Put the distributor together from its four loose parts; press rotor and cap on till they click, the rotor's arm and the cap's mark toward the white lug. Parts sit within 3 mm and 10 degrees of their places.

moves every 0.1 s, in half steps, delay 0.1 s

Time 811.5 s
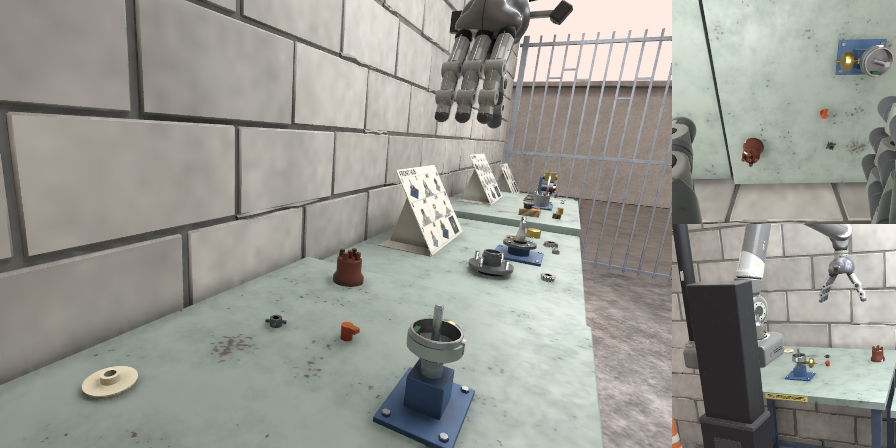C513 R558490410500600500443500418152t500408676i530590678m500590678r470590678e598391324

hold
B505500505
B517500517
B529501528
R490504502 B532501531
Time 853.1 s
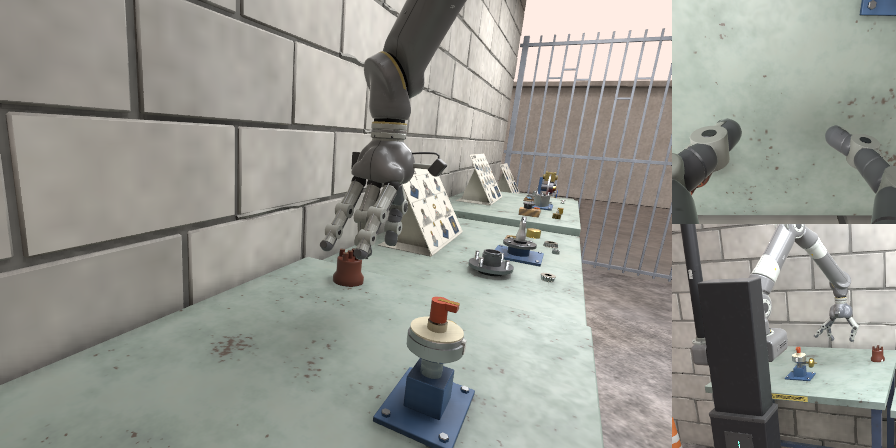C513 R522548424500600499445499416076t500449676i530624657m500548678r470625657e558415359

R478514611502502502500
R476512609502504502500
R477512607
R478512602502502502500
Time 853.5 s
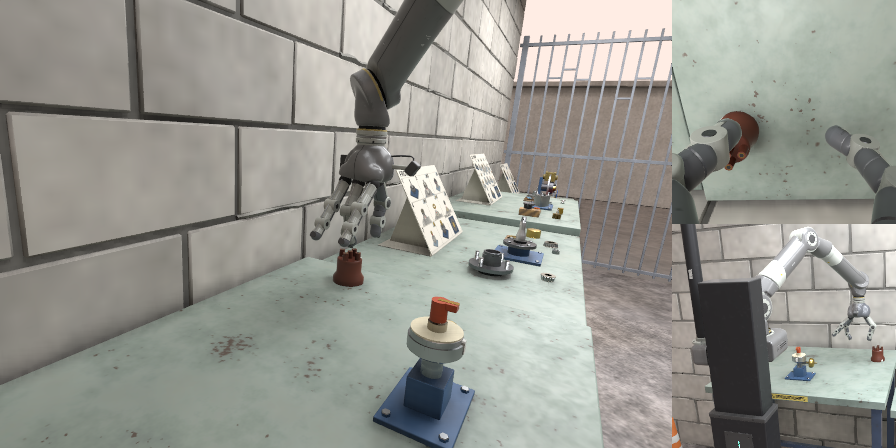C513 R516551451500600499444499417076t500449676i530624657m500548678r470625657e555431373

R481516596
R482520583
R486528562
R493534534
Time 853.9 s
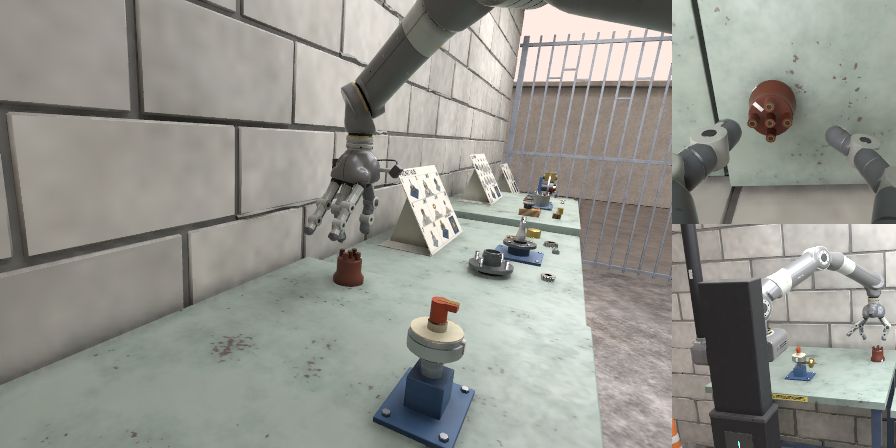C513 R513557467500600499443499418076t500449676i530624657m500548678r470625657e554451384

R497532513
R497514505
hold
hold
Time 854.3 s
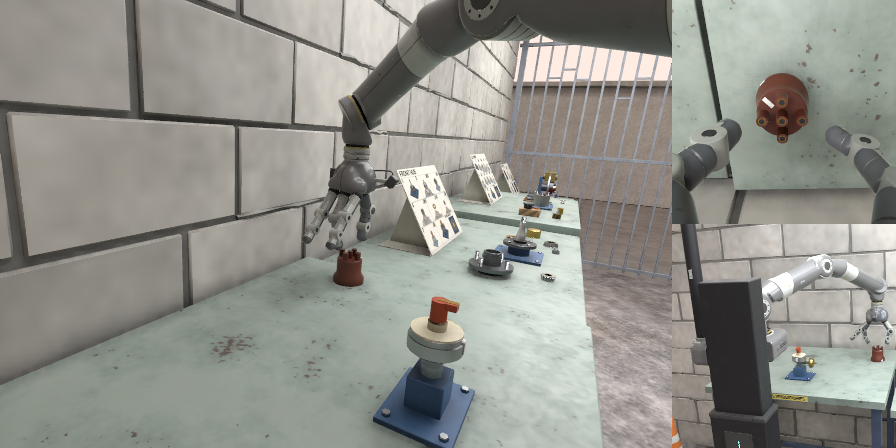C513 R513560469500600500443500418076t500449676i530624657m500548678r470625657e554456385

hold
R500522500
R500546500
R502562502
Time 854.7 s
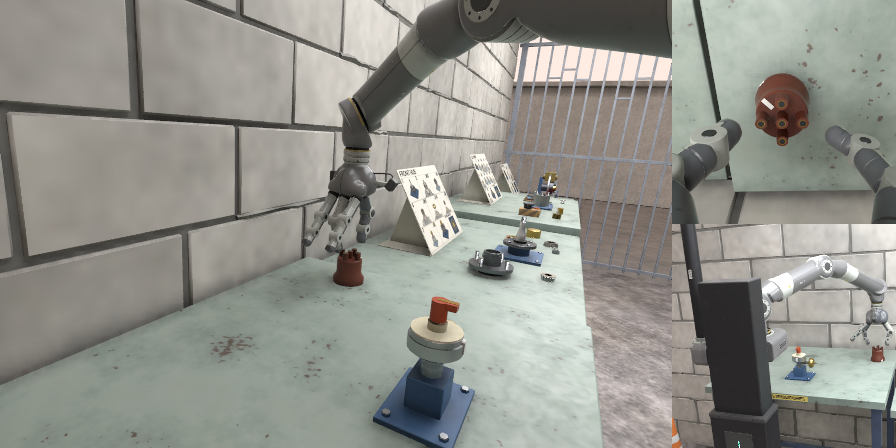C513 R513565469500600500443500418076t500449676i530624657m500548678r470625657e553459386

R500564502
R500552500
R500536498
R500518500
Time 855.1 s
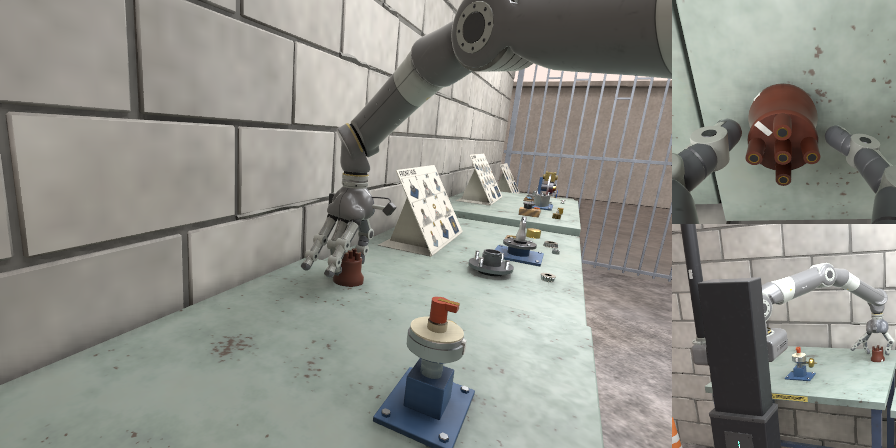C513 R513576469500600500443500418076t500449676i530624657m500548678r470625657e553466388

hold
hold
hold
R500500498t500505496m500495495
R500502498
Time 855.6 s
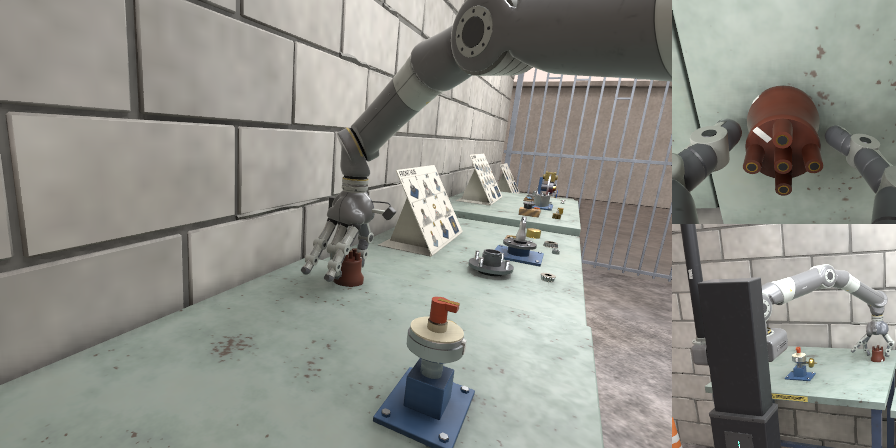C513 R513577469500600500443500418073t500450676i530624657m500547677r470625657e553466388

Rt500505495m500494493
R500500500t500505493m500495493
Rt500505492m500495492
Rt500504492m500496492
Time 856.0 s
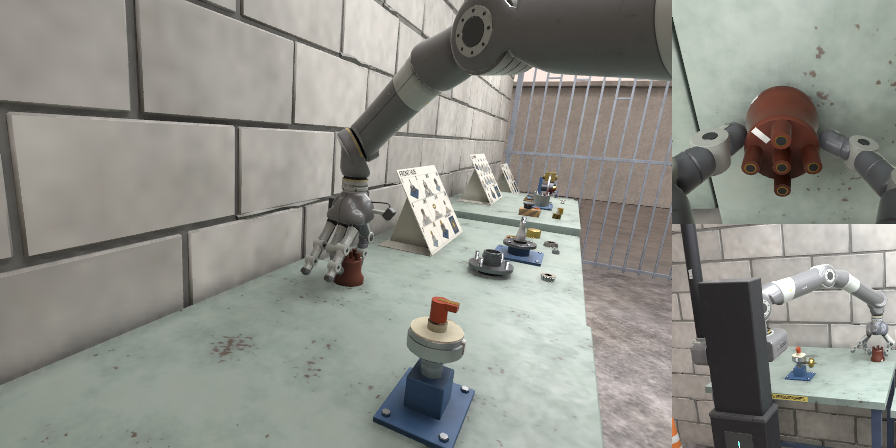C513 R513577469499600500443500418058t500457668i530624657m500539668r470625657e553467388

Rt500503494m500496492
Rt500501499m500500499
Rt500503504i500497503m500492500r500498502
Rt500509503i500493506m500483498r500494505
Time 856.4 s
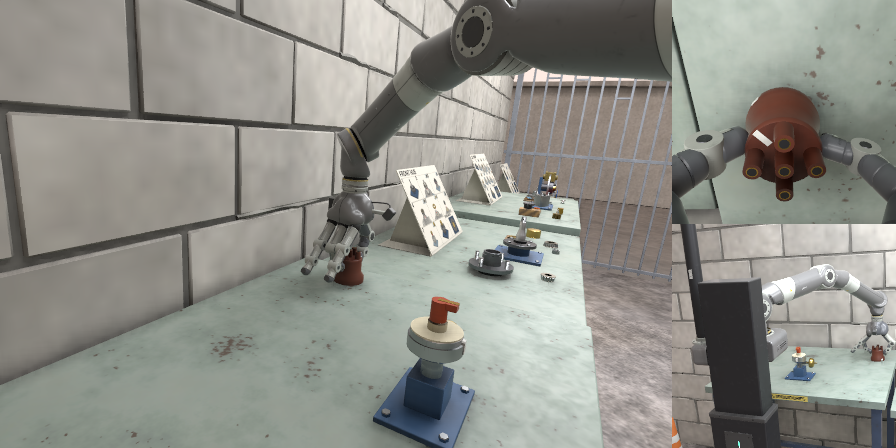C513 R513577469500600500443500418054t500460664i530624657m500538664r470625657e553467388

Rt500515500i500493506m500475492r500491508
Rt500516498i500492506m500478493r500492507
Rt500518492i500492506m500479489r500492506
Ri500492506r500492506
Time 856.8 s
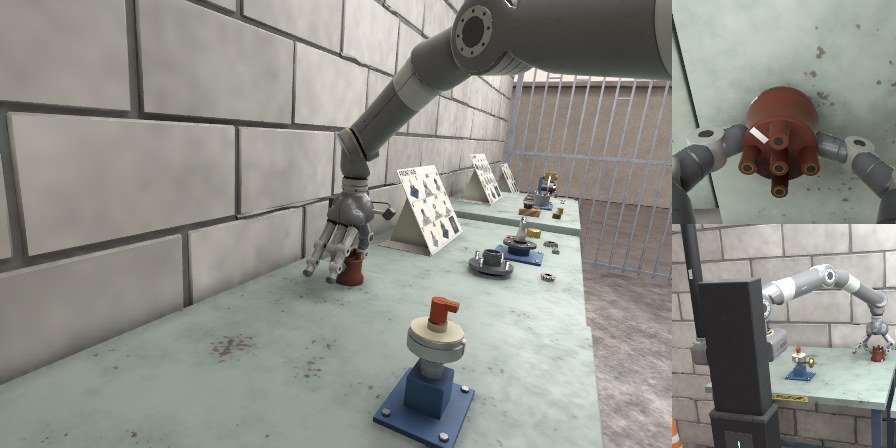C513 R513577469500600500443500418050t500460668i530615665m500533664r470615665e553467388

R500498500t500518491i500492505r500494505
R500478500i500492505m500479491
R501458494500502500500i500492505r500499500
R505448474i500492505r500497501
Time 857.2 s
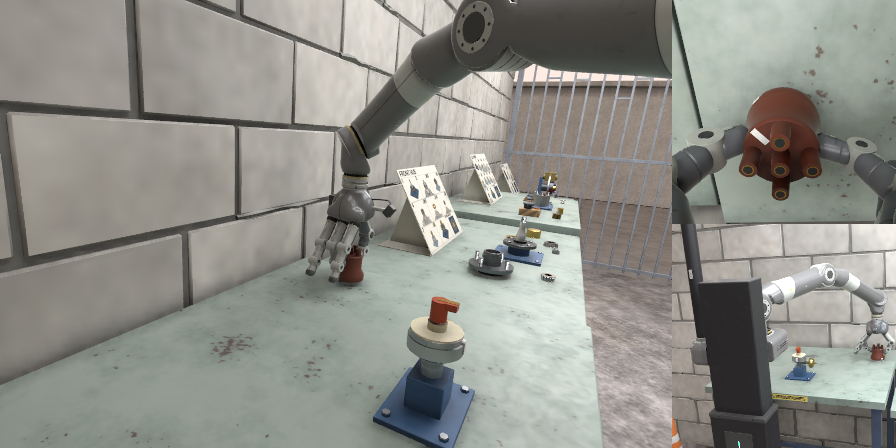C513 R513573468499600500443500418050t500461665i530606671m500535662r470608670e553463387

R509448453500504498500t500516494i500492504r500495503e493416467
R515452432500512498500r500493504e491402455
R517460415500516500500m500479492r500493504e497398447
R521460404498520500500i500496501r500496502e500400441
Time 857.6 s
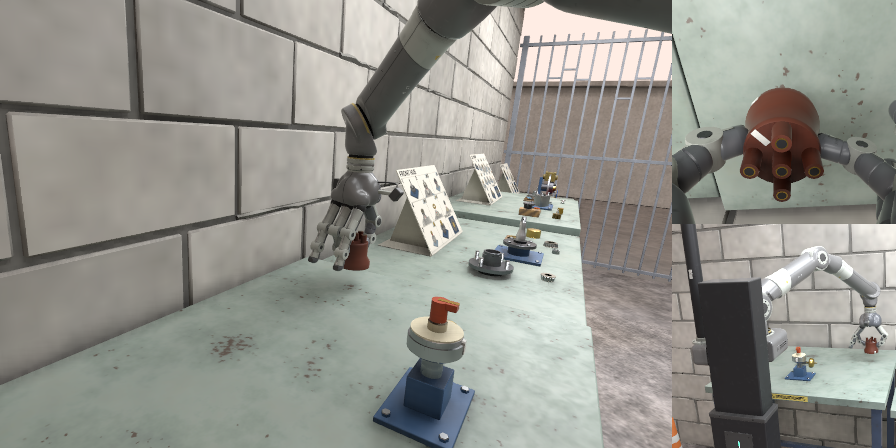C513 R516562451499600501435500424050t500460665i530597675m500534662r470600674e552441378

R522458399498524498500r500497501e503408436
R520458398498524498500e506414431
R521458396498524498500r500497501
R522458398498526498500r500496501
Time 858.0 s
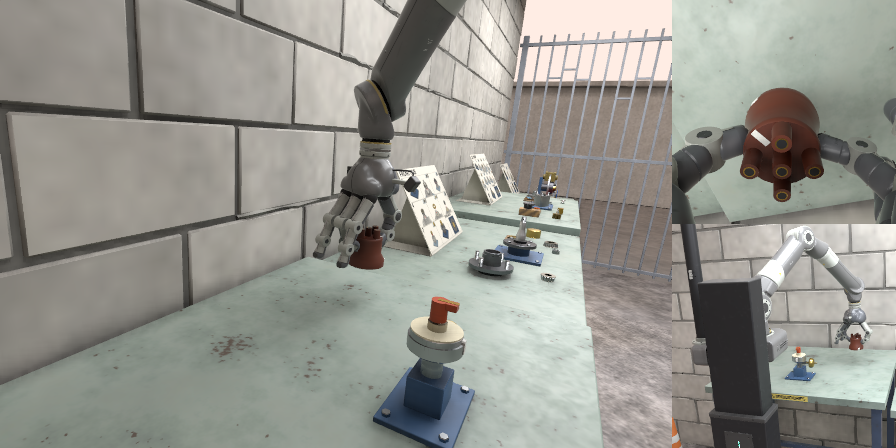C513 R521552428499600501422500438050t500460665i530594676m500534662r470597675e554421362

R522458398498526498500
R520458398498524498500
R520458398498524498500
R522460398498524498500
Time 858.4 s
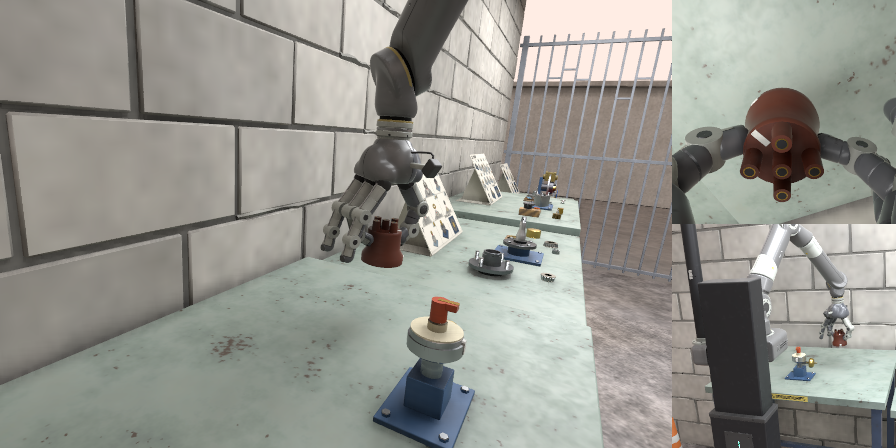C513 R525544408499600501412500452050t500460665i530594676m500534662r470594676e559406345

R522460398498524498500
R519462396498526498500
R519466396498526498500
R521474394498524498500
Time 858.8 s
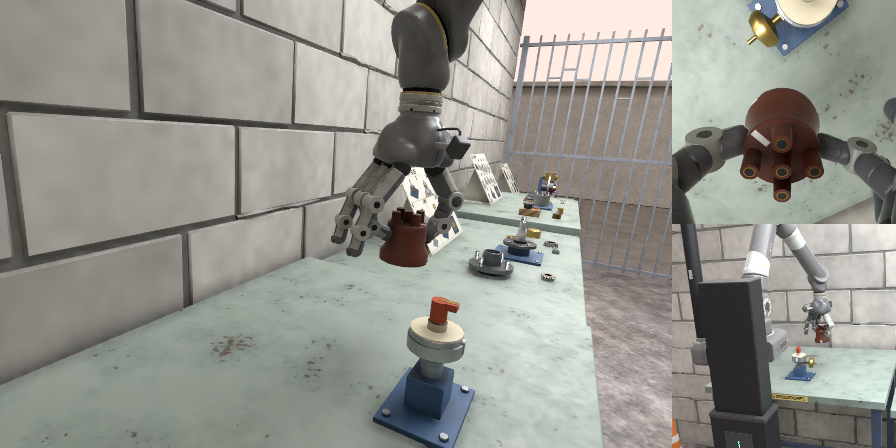C513 R531535382499600501404499472050t500460665i530594676m500534662r470594676e569395328

R521482394498522498500t500517494m500480493
R519490404500516498500
R516500417498510498500
R511512445498504498500
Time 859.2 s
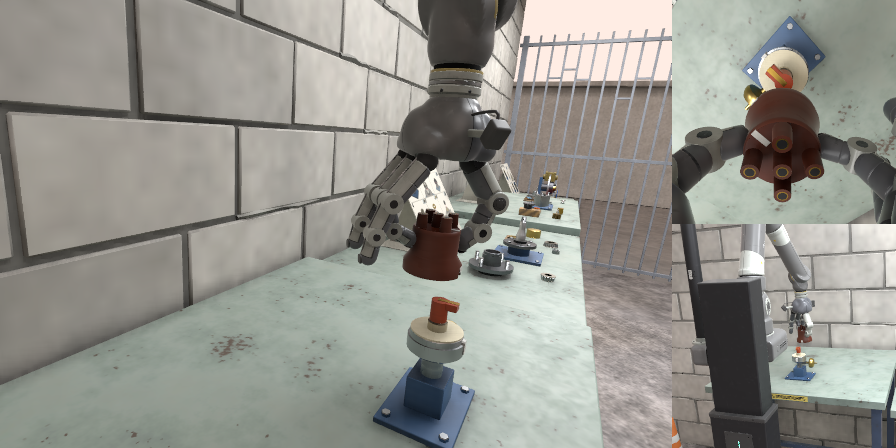C513 R534534363499600501402499483050t500461665i530594676m500534662r470594676e580389317

R507522472
R500518490
hold
hold
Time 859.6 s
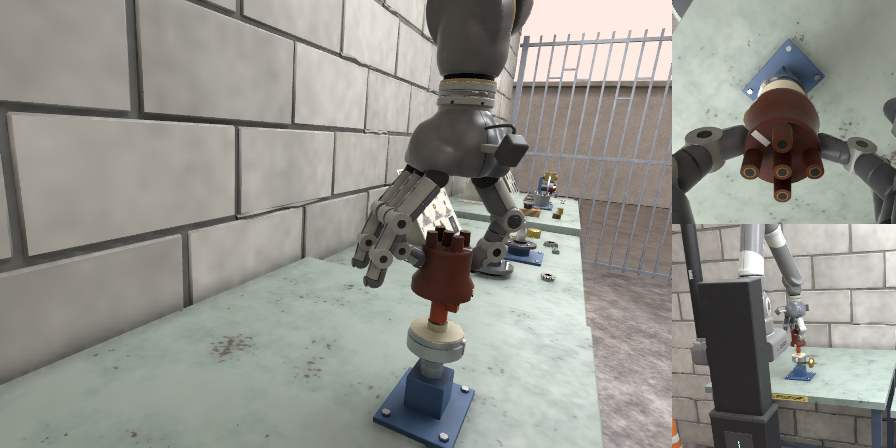C513 R535537359500600500401500483050t500461665i530594676m500535662r470594676e579390317

hold
R502520500500498500500
R502542500500496500500
R500552500
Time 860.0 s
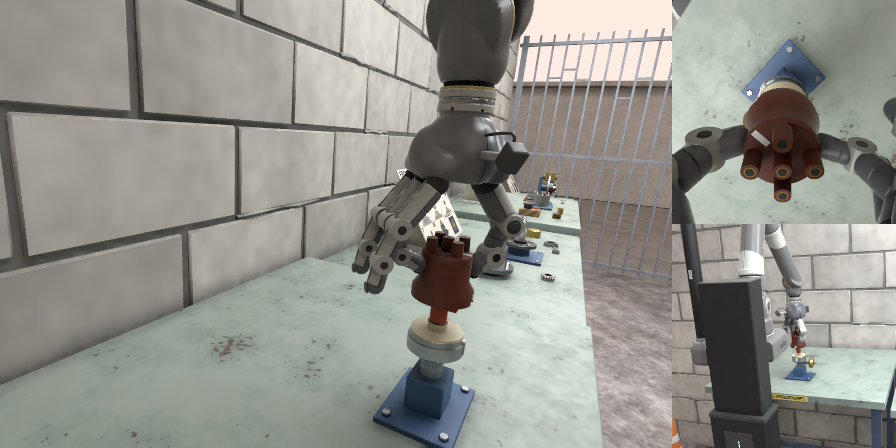C513 R535542359500600500402500481050t500461665i530594676m500535662r470594676e575391319

R500550500500498500500
R502536500
R500522500
R500518500e481508506
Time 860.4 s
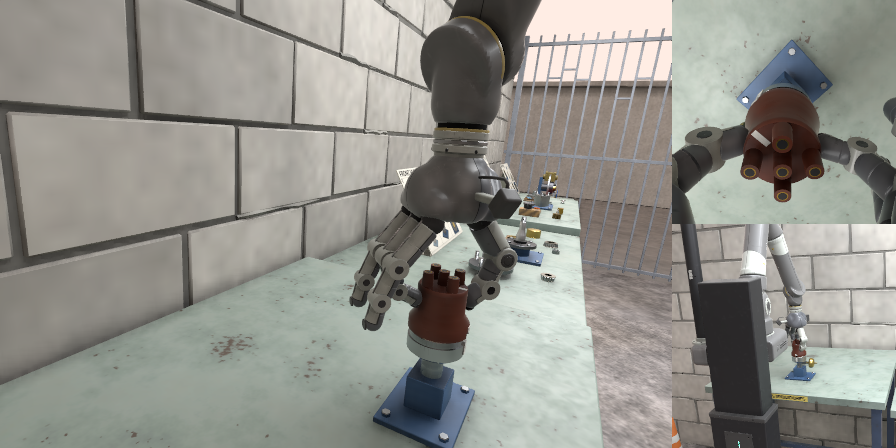C513 R535551359500600500402500480050t500461665i530594676m500535662r470594676e567395324

R500516500t500517493m500480494e480508504
R500516500
R500518500
hold
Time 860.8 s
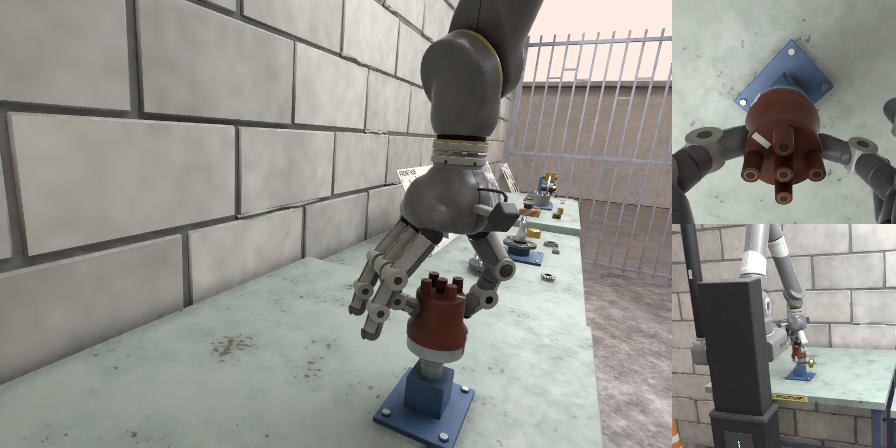C513 R535553359500600500402500480050t500461663i530594676m500535661r470594676e564396325

Rt500515497m500478492
hold
hold
R502508500t500512498m500484496
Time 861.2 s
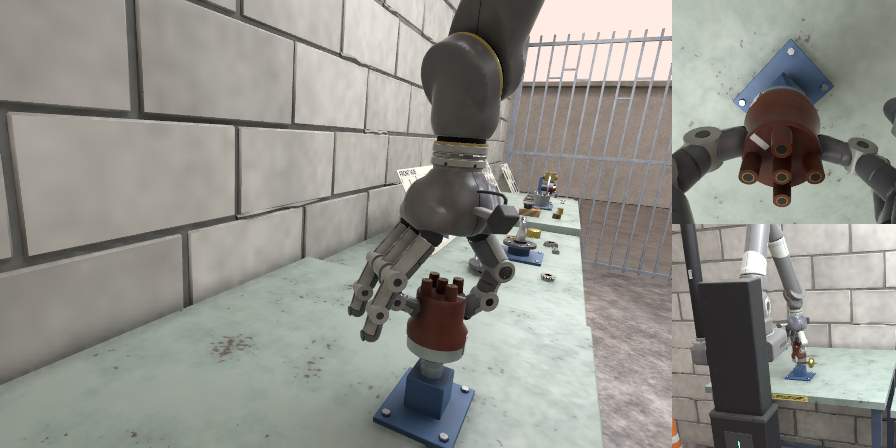C513 R535553359500600500402500480050t500460663i530594676m500534660r470594676e564396325

R502504500t500504500m500494500
R502504500t500501500m500500501
R502502500t500498503m500502502
R502500500t500497505m500503505
R500496500t500495507m500503506
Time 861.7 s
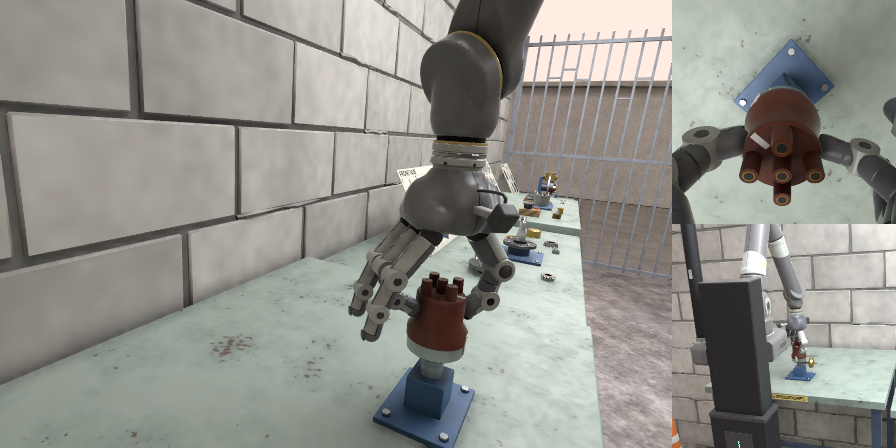C513 R535553359500600500402500480056t500458666i530594676m500537662r470594676e564396324

R500480500t500491511i500514493m500513518r500514493
R500458500t500493508i500517491m500511514r500520489
R502438500t500496505i500521488m500507509
R500424500t500500501i500515490r500518488
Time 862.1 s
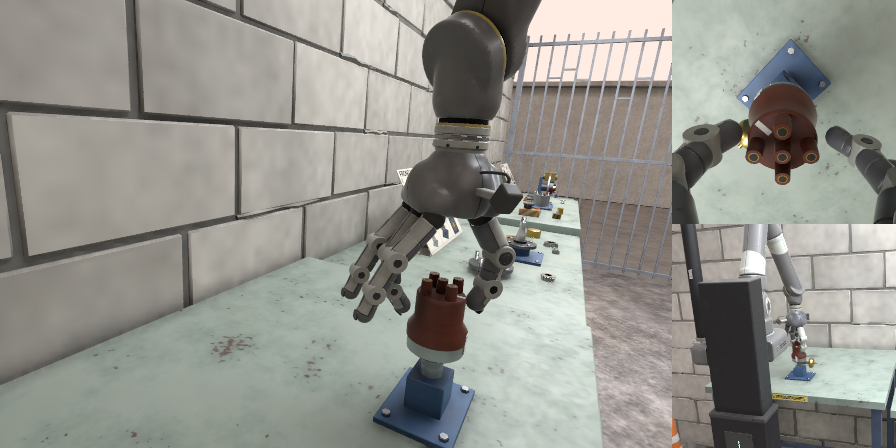C513 R535544359499600500402500480077t500449676i530610668m500549678r470611667e572392320

R500418500i500512491
R500420500i500509493r500509493
R500438500t500500499
R500458502i500504497r500502498
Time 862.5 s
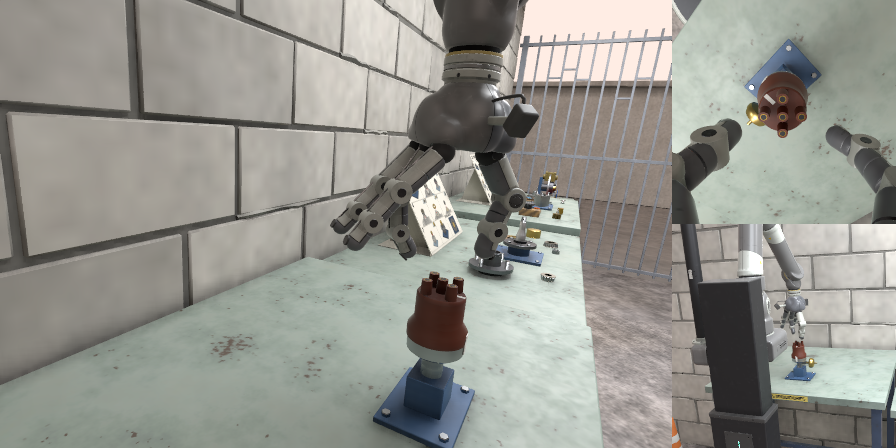C513 R536527359499600500402499480076t500450676i530624658m500549678r470623659e588387314

R498478502
hold
Rr500503497
hold
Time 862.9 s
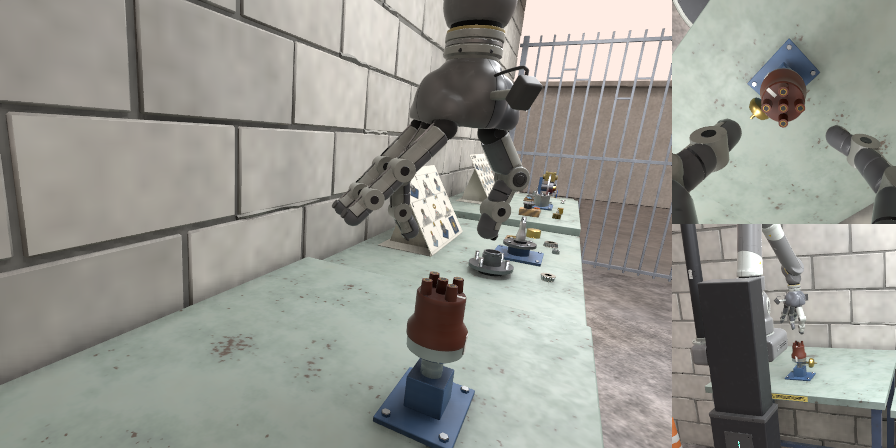C513 R535525359500600500402500480076t500449676i530625657m500549678r470622659e590387313

hold
hold
hold
hold
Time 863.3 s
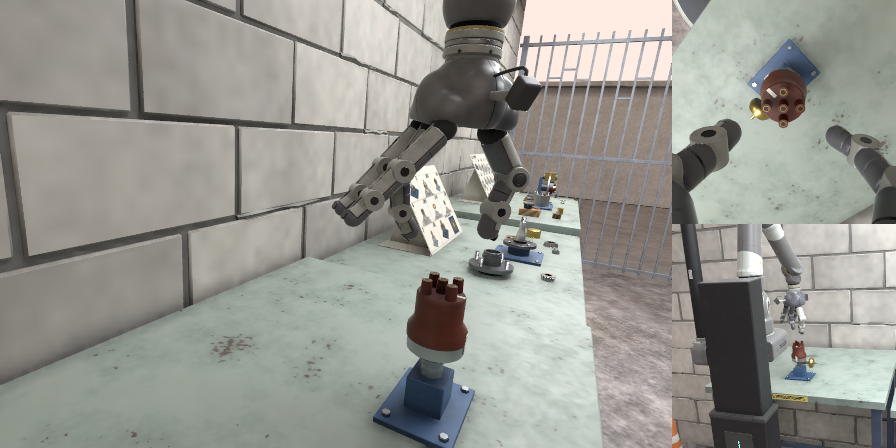C513 R535525359500600500402500480076t500449676i530625657m500549678r470622659e590387313

hold
hold
hold
hold
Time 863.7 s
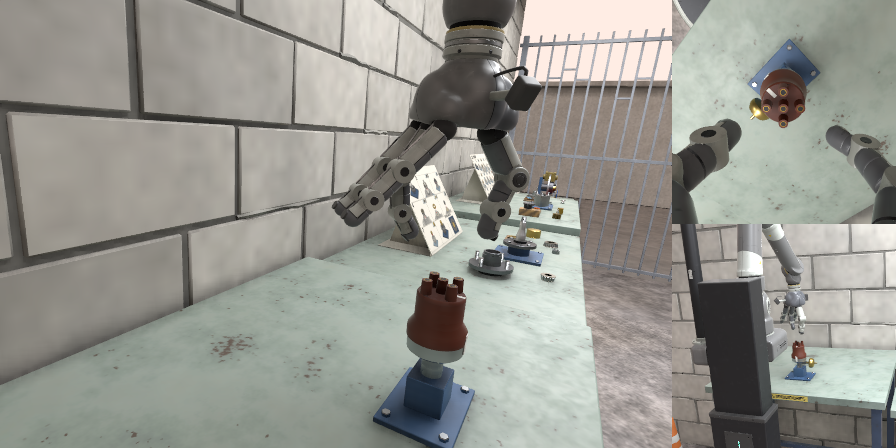C513 R535525359500600500402500480076t500449676i530625657m500549678r470622659e590387313

done
